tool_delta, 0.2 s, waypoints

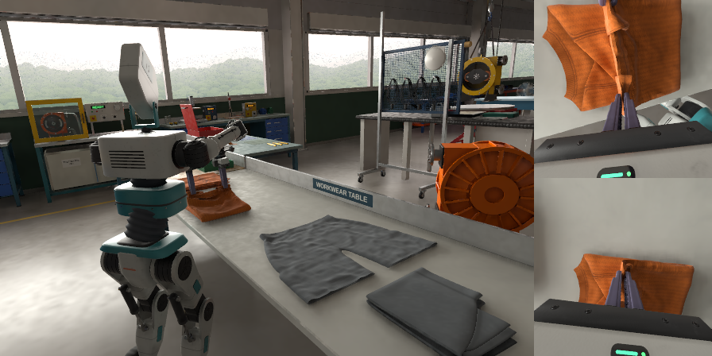R -267 518 1851, 8 100 2, 52 -3 -86, 8. L -430 518 1755, 13 97 -22, 50 -25 -83, 6. Base. Camera 1417, -1 25 97, 100 5 0

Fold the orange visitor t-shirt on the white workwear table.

R497463533500501500499 L501454524492500499499 B500500500
